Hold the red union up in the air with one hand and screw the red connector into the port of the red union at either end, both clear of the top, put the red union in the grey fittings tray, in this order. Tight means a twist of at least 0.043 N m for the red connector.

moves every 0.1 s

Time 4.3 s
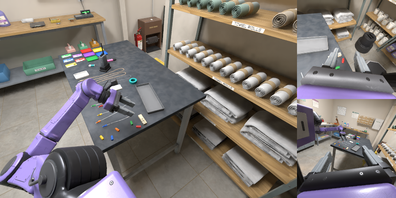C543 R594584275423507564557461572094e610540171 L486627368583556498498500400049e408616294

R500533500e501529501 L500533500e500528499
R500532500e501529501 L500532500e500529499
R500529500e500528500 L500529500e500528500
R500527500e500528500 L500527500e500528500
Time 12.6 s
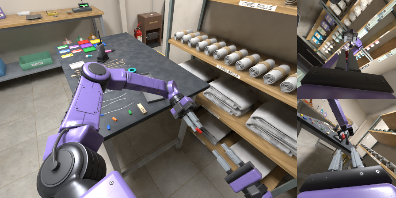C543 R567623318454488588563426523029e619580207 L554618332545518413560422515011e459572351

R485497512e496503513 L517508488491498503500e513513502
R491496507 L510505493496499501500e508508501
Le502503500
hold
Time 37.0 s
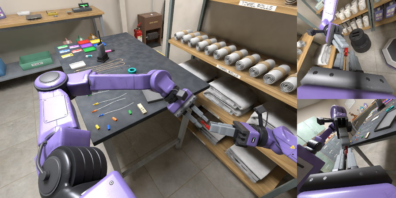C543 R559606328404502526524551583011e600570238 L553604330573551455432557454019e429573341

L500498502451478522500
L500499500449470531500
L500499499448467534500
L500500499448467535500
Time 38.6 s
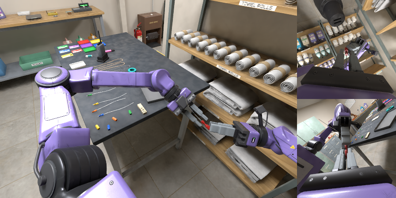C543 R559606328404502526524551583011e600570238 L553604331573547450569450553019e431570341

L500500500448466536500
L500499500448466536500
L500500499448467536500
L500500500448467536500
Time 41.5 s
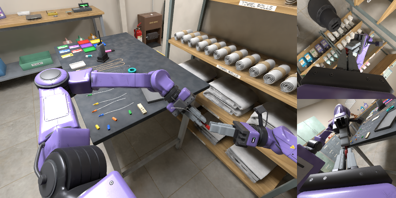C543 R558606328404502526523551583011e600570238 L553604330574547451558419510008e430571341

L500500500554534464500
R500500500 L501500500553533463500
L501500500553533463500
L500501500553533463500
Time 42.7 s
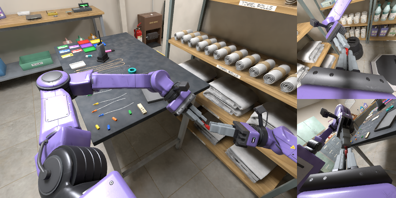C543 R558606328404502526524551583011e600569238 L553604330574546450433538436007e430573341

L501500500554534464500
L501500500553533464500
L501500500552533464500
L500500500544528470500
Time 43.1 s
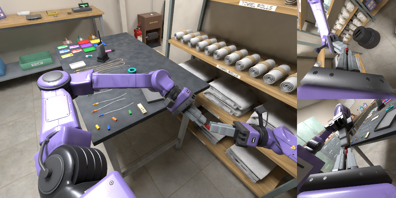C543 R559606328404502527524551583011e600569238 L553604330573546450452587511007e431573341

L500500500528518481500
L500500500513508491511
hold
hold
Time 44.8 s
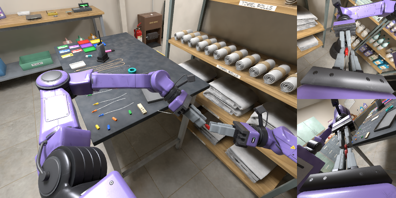C543 R558606328404502527524551583011e600569238 L553604330574546451464465413018e430572341

L500500500445465537500
L500500500445465537500
L500499500445466537500
L500500500445466537500
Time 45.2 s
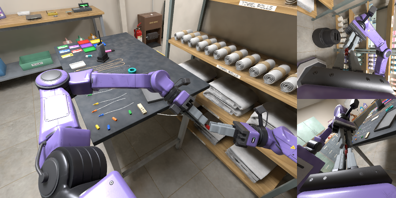C543 R558606328404502527524551583011e600569238 L553604330574546451514418444018e430572341

L500500500445466537500
L500500500445465537500
L500499500446465537500e500501500
L500500500445465537500
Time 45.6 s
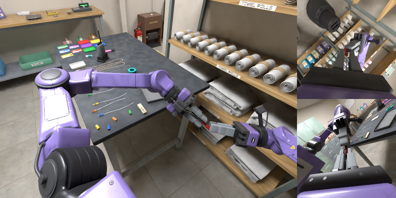C543 R558606328404502527524551583011e600569238 L553604330574546451562426524018e430571341

L500500500445465537500
L500500500445465537500
L500500500445466537500
L500500500445466537500
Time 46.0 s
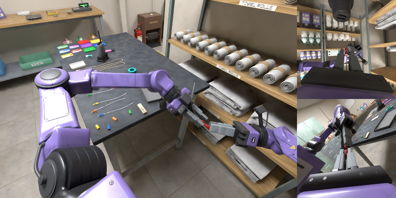C543 R558605328404502527524551583011e600569238 L553604330574546451560489579018e430571341

L500500500445465537500
L500500500445465537500
L500500499446466536500
L500500499449468534500
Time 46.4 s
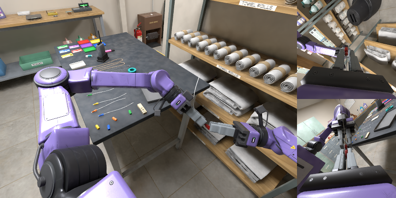C543 R558605328404502527524551583011e600569238 L553604331574546451515560579018e431569341

L500499499454472531500
L500500500468480521500e503493500
hold
hold
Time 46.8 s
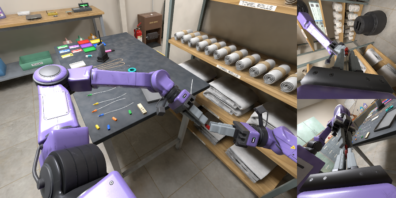C543 R558605328404502527524551583011e600569238 L553604330574546451477586546018e431567341

L500500500499500501500
hold
hold
L500500500500500500482
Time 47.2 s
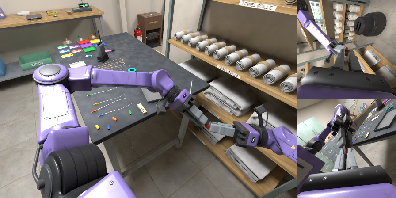C543 R558606328404502527524551583011e600569238 L553604330573547451476586545018e431567341

hold
hold
hold
L500500500503502498500
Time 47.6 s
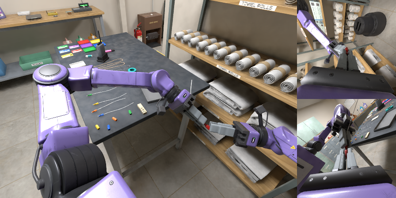C543 R558606328404502527524551582011e600569238 L553604330573547451476586545008e431567341

L500500499518511488500
L500500499535522476500
L500500499549531466500
L501500500553535463500
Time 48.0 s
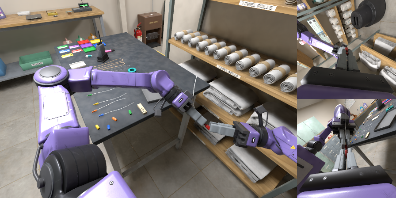C543 R558606328404502527524551583011e600569238 L553604330574546451512563577008e431568341

L501500500555535462500
L501500500555535462500
L500500499555535462500
L500500500555535462500
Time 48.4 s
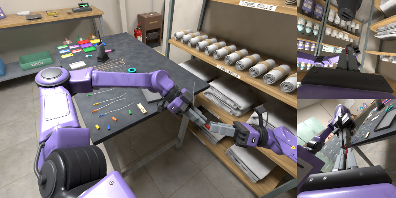C543 R559606328404502527524551583011e600569238 L553604330573546450555503583008e431570341

L500500500555535462500
L500500500555535462500
L500500500555535462500
L500500500555535462500
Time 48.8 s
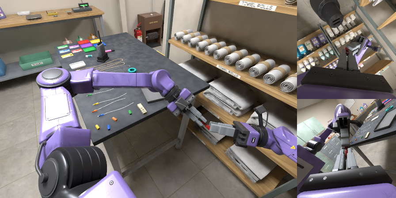C543 R558605328404502527524551583011e600569238 L553604330573546449564428526008e431571342

L500500500555535462500
L501500500555535462500
L501500500555535462500
L501500500555535462500
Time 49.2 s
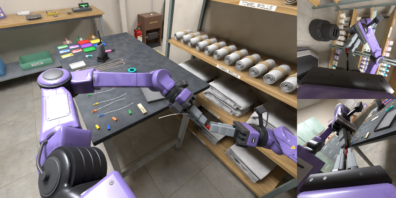C543 R559605328404502527524551583011e600569238 L553604330572547449522415453008e432571342

L500500500555535462500
L500500500555535462500
L500500500555535462500
L500500500555535462500
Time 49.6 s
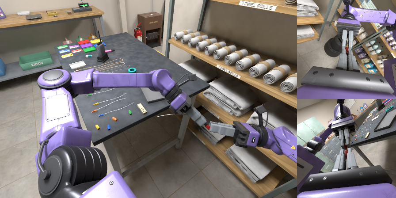C543 R559605328404502527524551583011e600569238 L553604330572548450465463414008e431572342

L501500500555535462500
L501500500555535462500
L501500500555535462500
L500500500555535462500
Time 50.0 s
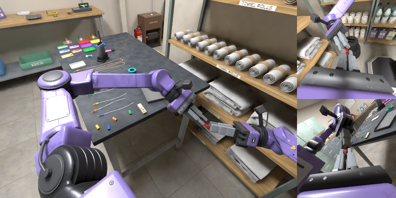C543 R559605328404502527524551583011e600569238 L553604330573548451434529431008e431573342

L500500500554535462500
R499500500500500500500 L500500500552534464500
R500500500 L501500500541527472500
L501500500528518481500
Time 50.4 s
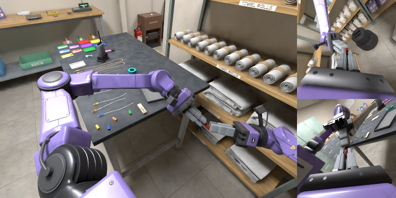C543 R559606328404502527524551583011e600569238 L553604330573547451444583497008e431574341

L501500500517511488500
L500500500512508491500
L500500500511507492500
L500500500511507492500
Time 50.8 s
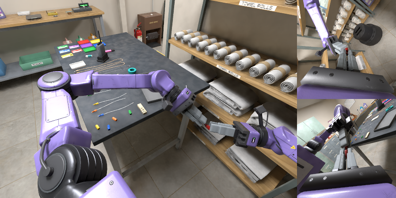C543 R559606328404502527524551583011e600569238 L553604330573547451453587513008e431574341

L500500500511507492500
L500500499512507492500
L500500499512507492500e499505501
L500500500510506494500
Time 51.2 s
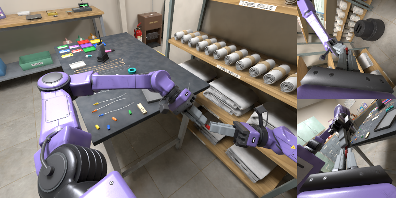C543 R559605328404502526524551583011e600569238 L553604330574547451464588531008e430574341

L500500500505504496500
L500500500502502498510
L500500500
hold
hold
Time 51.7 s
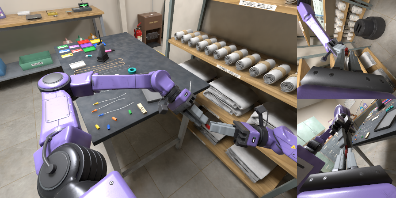C543 R558605328404502527524551583011e600569238 L553604330574547451468588535018e430575341

L500500500490494507500
L500500500473483519500
Re501500500 L500500500457473530500e501503501
Re498497502 L500500500449467536500
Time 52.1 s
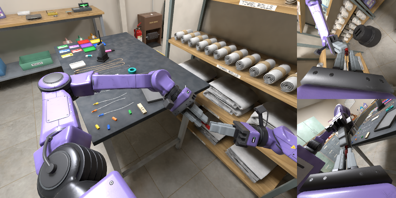C543 R558605328404502527524551583011e600569238 L553604330573547450445584499018e431575342

L500500500446466537500
L500500500445465537500
L500499500445465537500
L500500500445465538500
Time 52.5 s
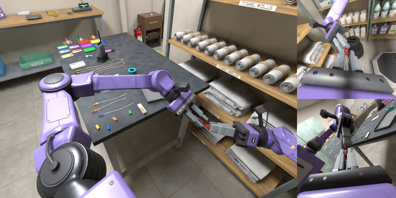C543 R559606328404502527524551583011e600569238 L553604330573547450433532433018e431576342

L500500500445465538500
L500500500445464538500
L500499500445464538500
L500500499445464538500
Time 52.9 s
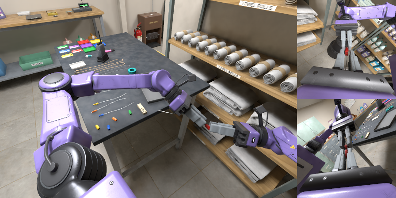C543 R559606328404502527524551583011e600569238 L553604330573547450469457415018e431575342

L500500499445465538500
L500500499446465538500
L500500500446465538500
L500500500446465538500
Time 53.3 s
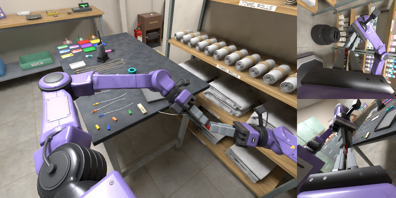C543 R558606328404502527524551583011e600569238 L553604330573547450528413458018e431575342

L500500500445464538500
L500500500445464538500
L500500500445464538500
L500500500445465538500
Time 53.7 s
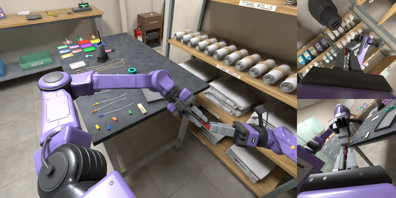C543 R558606328404502527524551583011e600569238 L553604330573547450566432532018e431574342

L500500500445465538500
L500500500446465538500
L500500500446465538500
L500500499446465538500
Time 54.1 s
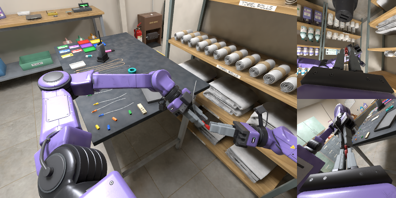C543 R559606328404502527524551583011e600569238 L553604330573547450557500582018e431574342

L500500500445464538500
L500499500445464538500
L500500500453470532500
L500500500468479522500
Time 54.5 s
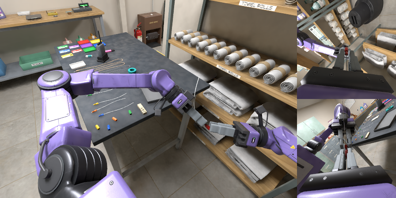C543 R559606328404502527524551583011e600569238 L553604330573547450510564576018e431573342

L500500500481488512500
L500500500489493507500
L500500500492495505500
L500500500493495505500
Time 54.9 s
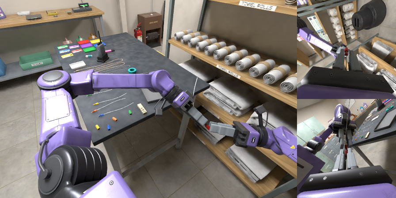C543 R559606328404502527524551583011e600569238 L553604330573547450498575567018e431573341

L500500500493495506500
L500500499492495506500
L500500500492495506500
L500500500492495505500
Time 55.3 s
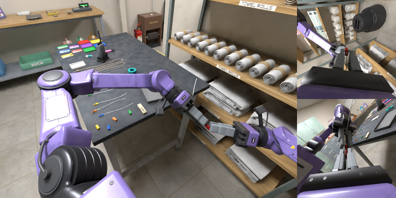C543 R559606328404502527524551583011e600569238 L553604330573547450488580558018e431573342

L500500500492495505500
L500500500492495505500
L501500497492496505500e503492500
L501500498492496505500e502479499
